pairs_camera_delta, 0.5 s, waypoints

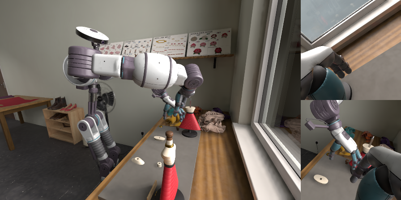R 151 63 784, -24 91 35, 39 -23 89, 32, tips 21 22 153, 22 94 155, 9 55 93. L 167 137 1020, 4 97 25, -92 -6 39, 102, tips 21 3 153, 30 -119 154, 6 -119 154. Base. Camera 1378, -4 -97 -25

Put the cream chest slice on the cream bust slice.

R: position x=+0 y=+0 z=+0 grip=+1 thumb thumb_x=+0 thumb_y=+0 thumb_z=+0 index index_x=+0 index_y=-1 index_z=+0 middle middle_x=+0 middle_y=+0 middle_z=-1 | L: position x=-93 y=+114 z=+28 rotation rx=+0.6 ry=+3.3 rz=+1.3 grip=+1 thumb thumb_x=+0 thumb_y=+1 thumb_z=+0 index index_x=+0 index_y=+1 index_z=+0 middle middle_x=+0 middle_y=+1 middle_z=+0 | base forward=+0 left=+0 turn_left=+0.0
